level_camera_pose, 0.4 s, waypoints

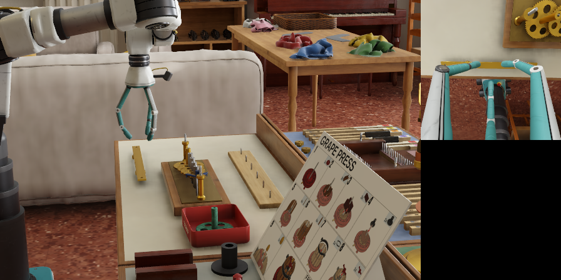R -208 513 1979, 0 100 -1, -35 -1 -94, 58, tips 0 -35 199, 31 18 199, -31 18 199. Camera 616, 0 26 97, 100 2 0
R448628745500600499465499406058t500500500i500500500m500500500

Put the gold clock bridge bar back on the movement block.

R448648746500600500464500407058
